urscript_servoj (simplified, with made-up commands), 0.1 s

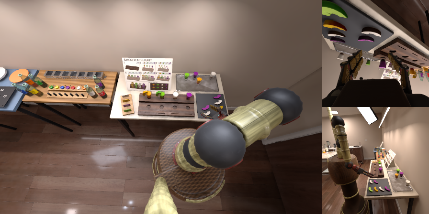R joints 83 -4 88 85 87 49 2, 281 -332 108, 75 0 -66, -14 98 -17, 86. Torso joints 411. Camera 30 164 1022, 41 -16 -90, -37 -93 0
servoj([1.4493, -0.0703, 1.5333, 1.4837, 1.5258, 0.8476, 0.0310])
rq_move(89)
set_torso([0.411])

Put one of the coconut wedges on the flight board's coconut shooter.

servoj([1.5257, 0.1168, 1.5005, 1.4089, 1.5728, 0.8962, -0.0424])
set_torso([0.413])
